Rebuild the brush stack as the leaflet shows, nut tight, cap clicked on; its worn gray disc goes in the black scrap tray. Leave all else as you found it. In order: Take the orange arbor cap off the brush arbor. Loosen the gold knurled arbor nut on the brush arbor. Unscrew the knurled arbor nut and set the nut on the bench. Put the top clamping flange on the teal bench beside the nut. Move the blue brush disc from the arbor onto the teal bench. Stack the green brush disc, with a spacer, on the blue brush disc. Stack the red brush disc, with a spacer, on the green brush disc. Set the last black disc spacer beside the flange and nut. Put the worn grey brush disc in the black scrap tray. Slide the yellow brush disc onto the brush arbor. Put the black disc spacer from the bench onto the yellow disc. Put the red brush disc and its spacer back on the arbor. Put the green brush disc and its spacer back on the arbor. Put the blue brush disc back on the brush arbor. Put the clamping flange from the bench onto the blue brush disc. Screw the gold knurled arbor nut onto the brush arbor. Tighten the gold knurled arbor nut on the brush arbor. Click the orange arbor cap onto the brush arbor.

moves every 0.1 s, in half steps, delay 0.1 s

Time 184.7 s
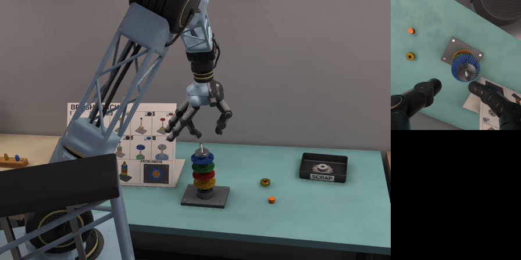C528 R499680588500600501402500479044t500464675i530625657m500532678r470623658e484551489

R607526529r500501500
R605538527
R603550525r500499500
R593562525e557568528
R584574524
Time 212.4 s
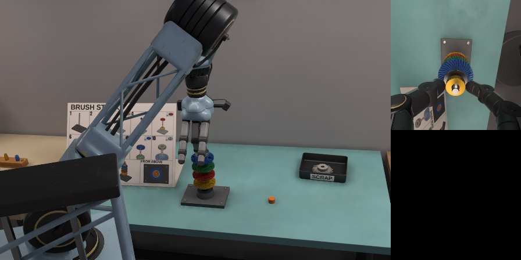C528 R490691586500600501484501401032t500471676i530624657m500526678r470624657e501564487

Rt500499500m500499500
Rt500505498i500499501m500492497r500498501
Rt500511497i500495504m500484494r500495505
R500500500500520500500t500516495i500493506m500478491r500493506
R500500500500558500500i500493506r500492506
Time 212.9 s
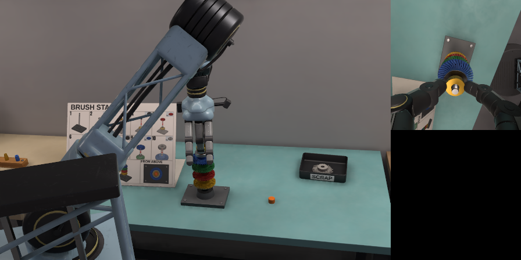C528 R491691586500600501495501400026t500473675i530621660m500523678r470621660e502565486

R498500500500588500500i500492506m500479492r500492506
R500498500500600500500i500492506r500492506e456466517
R500498500500602500500i500492506r500492505
R500500500500602500500i500492505r500492505
R500498500500602500500i500494504r500492505
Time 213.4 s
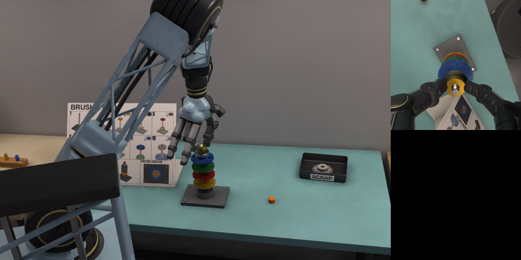C528 R490691586500600501426500433026t500474675i530611668m500523678r470608669e493558490

R500498500500602500500i500497502r500492505
R500500500500602500500i500496502r500492504
R500498500500600500500i500498501r500496502
R500498500500600500500m500478492r500497501e460482516
R500500500500602500500t500513496i500497501r500497501
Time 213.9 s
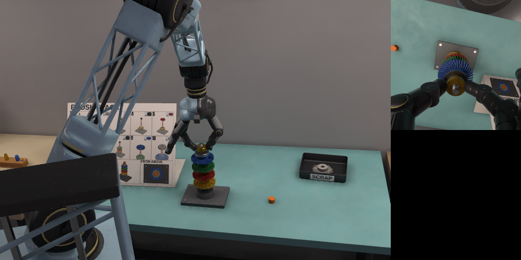C528 R490691586500600501401500517026t500474675i530604673m500523678r470598675e480551495

R502498500500602500500
R502500500500602500500
R502500498500602500500i500496502r500499501
R502498498500602500500i500495502
R500500500500600500500e466492517
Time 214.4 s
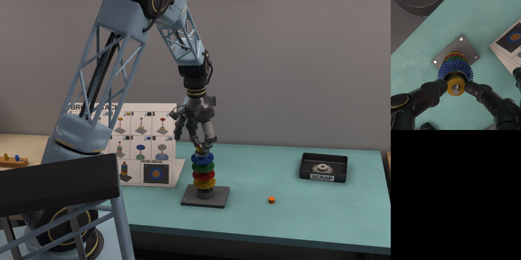C528 R490691586500600501445499584026t500474675i530600674m500523678r470596676e469547500

R500500498498600500500
R502500498498602500500
R500500498500602500500
R500500498500602498500
R502500498500602500500
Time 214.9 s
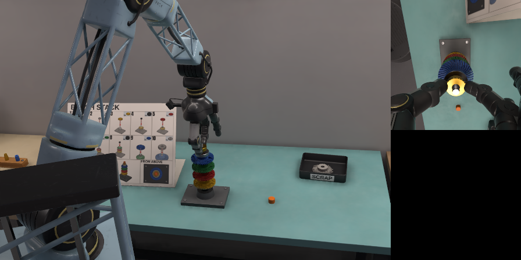C528 R490692586500600501540499592026t500474675i530595676m500523678r470595677e460545505

R500500498498602500500e472496516
R500500498500600500500
R500500498500600500500
R500500498500602500500
R500500498498602500500
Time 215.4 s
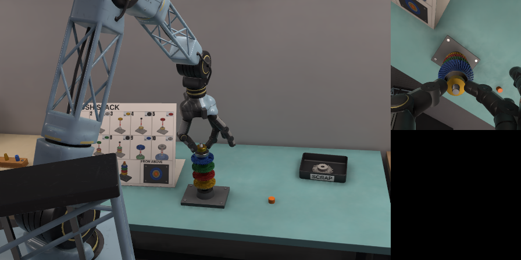C528 R490692586500600501594500534026t500474675i530595676m500523678r470595677e452544509

R500500498498602500500
R500500498500600500500
R500500498500600500500e473500512
R500500498500602500500
R500500498500602500500
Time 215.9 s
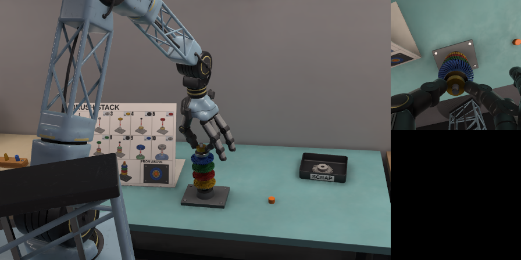C528 R491692586500600500580500440026t500474676i530595676m500523678r470595677e444544514

R498500498500602500500
R498500498500602500500t500507498m500488496
R500500500498602500500t500501500m500499500
R500500500498588500500t500499500m500501500e474504516
R500500500500552500500
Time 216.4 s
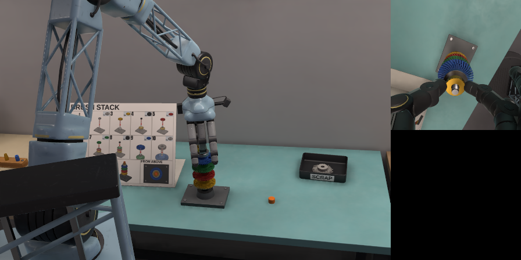C528 R491692586500600500502500400028t500473676i530595676m500524678r470595677e436545519

Rt500499500m500500499
R500500500500502498500m500500499
Rt500496500m500504500
Rt500491499i500514493m500509500r500514492
Rt500493500i500517491m500509500r500521488
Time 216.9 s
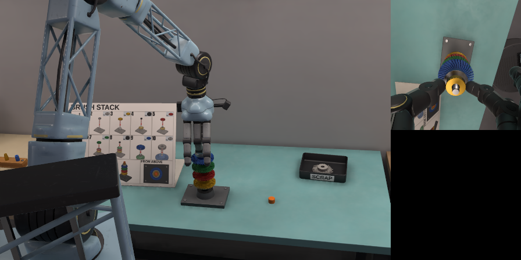C528 R491692586500600500487500401034t500470676i530596676m500527678r470595677e434545520

Rt500496500i500516490m500505500r500522486
Ri500515489m500501500r500514490
R500500500500472500500i500513490
R500500500500432500500i500510492r500505496
R500500498500404500500r500505496
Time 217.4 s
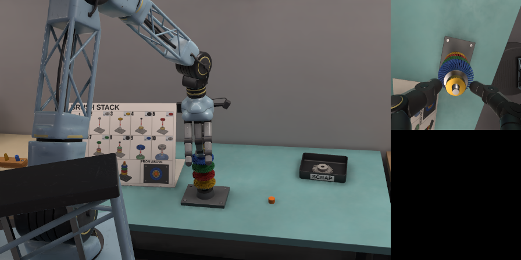C528 R491692586500600500500500400045t500465676i530621660m500533678r470618663e435545520

R500498498500398500500r500505496
R500498500500398500500i500501499r500504496
R500500500500398500500r500503497e538496480
R500500500500398500500
R500500500500400502500
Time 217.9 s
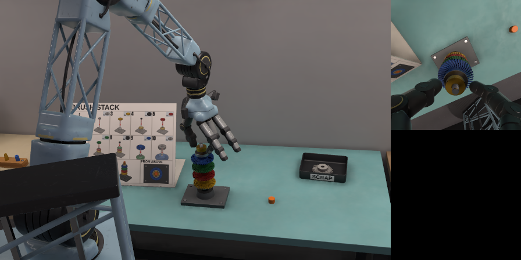C528 R491692586501600500579499438045t500465676i530624657m500533678r470624658e442544515

R498500500500400502500
R500500500500400500500
R500498500500398500500
R500498498500398500500e535502479
R500500500500400500500
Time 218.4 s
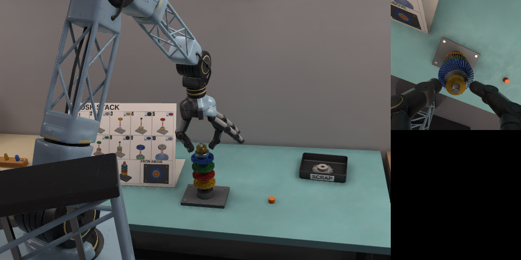C528 R490692586500600500597500524045t500465676i530624657m500533678r470624657e450544511

R502500500500400500500
R500500500500400500500
R498500498500398500500
R500500498500398500500e538506480
R500500500500400500500
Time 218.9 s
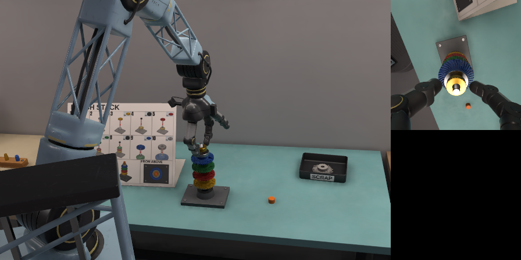C528 R490692586501600501541499591045t500465676i530624657m500533678r470624657e458545506

R502500500498400500500
R500500500498400500500
R500500500500398500500
R500500500500398502500e543512477
R500500500500400500500
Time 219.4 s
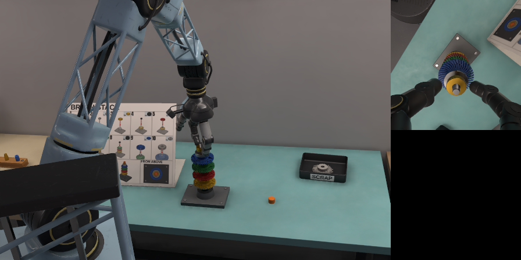C528 R490691586500600501454500589045t500465676i530624657m500533678r470624657e467546502

R500500500500400500500
R500500500500400500500
R500500500500398500500e549518479
R502502500500398500500
R500502500500400500500
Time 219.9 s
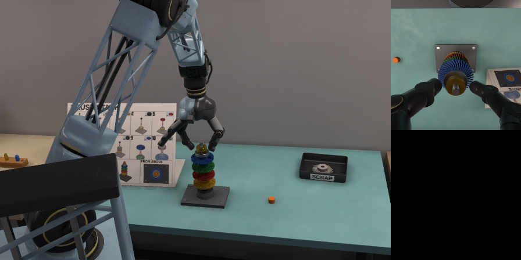C528 R490691586500600501402500519045t500465676i530624657m500533678r470624657e478550496

R500500500500400500500
R500500500500400500500
R500500498500398500500t500501500m500499500e551532478
R500500500500398500500t500505500m500495500
R500500500500400500500
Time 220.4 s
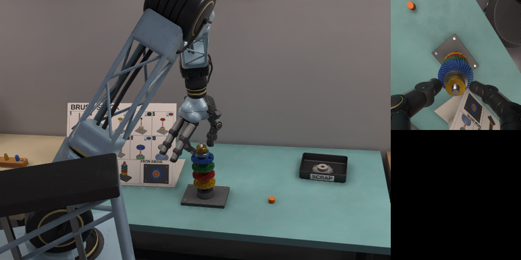C528 R490691586500600501425500434045t500465676i530624657m500533678r470624657e490556491

R500500500500400500500t500505500m500495500
R498502500500400500500t500505500m500495500
R500500500500420500500t500505500m500495500e542534486
R500500500500458500500t500505500m500495500
Rt500499500m500495500
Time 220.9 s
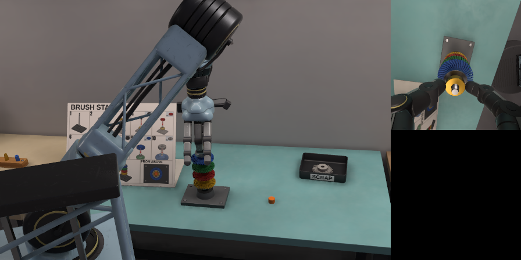C528 R491691586500600501495501400030t500472676i530624657m500525678r470624657e502565486

Rt500502499m500496499
Rt500508497i500495504m500489496r500495504
R500500500500508500500t500514496i500493506m500482493r500493506
R498500500500542500500t500515495i500492506m500480492r500492506
R498500500500578500500t500515495i500492506m500480492r500492506
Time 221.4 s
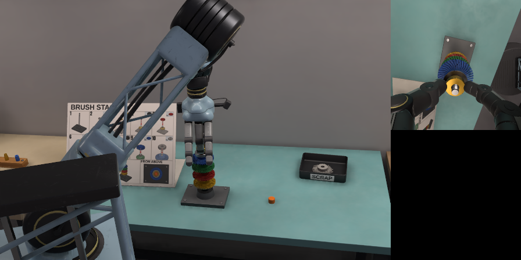C528 R491691586500600501492501400026t500473675i530619661m500523677r470619661e502565486

R498500500500598500500i500492506r500492506
R500498500500602500500i500492505r500492505
R500498500500602500500i500492505r500492505e454470517
R500498500500602500500i500492505m500479492r500492505
R500500500500602500500i500492505r500492505
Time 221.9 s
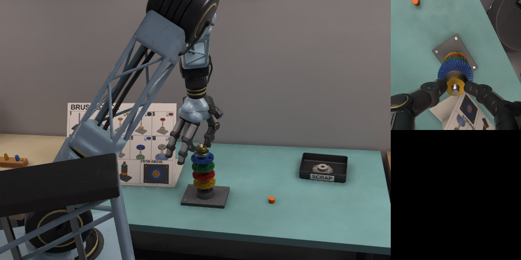C528 R490692586500600501424500435026t500474675i530608669m500523677r470608669e491557491

R500498500500600500500i500492504r500492505
R500498500500600500500i500491504r500492504
R500500500500602500500
R500498500500602500500
R502498498500602500500i500498501r500498501e462484518
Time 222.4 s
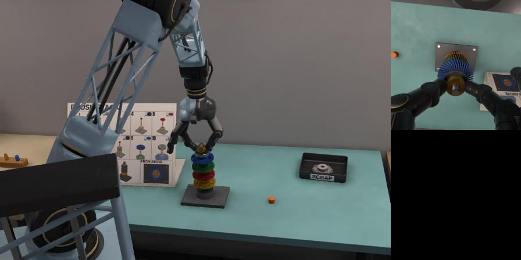C528 R490692586500600501402500519025t500474675i530596675m500523677r470597675e479551496

R502500500500600500500
R502500498500602500500
R500498498500602500500
R500498500498602500500
R502500498498600500500
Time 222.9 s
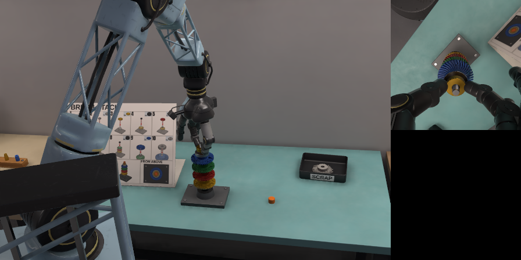C528 R490692586500600501463499593026t500474675i530594676m500523678r470595676e469547501

R500500498500600500500e466492517
R500498498500602498500
R500500498500602500500
R500500498500602500500
R500498498500602500500
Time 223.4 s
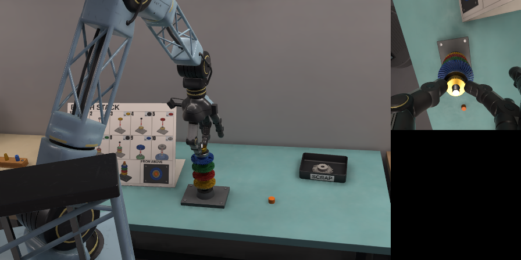C528 R490692586500600501550499587025t500474675i530594676m500523678r470595676e459545506

R500500498498600500500e472498516
R500500498498600500500
R500500498500602500500
R500498498500602500500
R500498498500602500500
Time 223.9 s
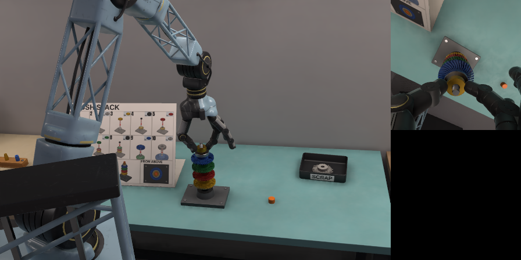C528 R490692586500600500599500514025t500474675i530594676m500523678r470595676e451544510

R500500498500602500500
R500500498500602500500e472500516
R500500498498600500500
R500500498498600500500
R498498498500602500500
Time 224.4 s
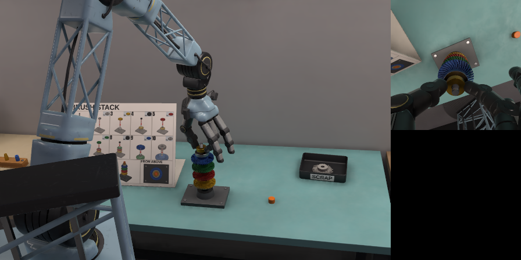C528 R491692586500600500573500431025t500474675i530594676m500523677r470595676e444544515

R498498498500602500500t500510497m500484494
R500500498500602500500t500503499m500494498e470504517
R500500500500598500500t500499500m500501500
R500500500500568500500
R500500500500530500500m500501500
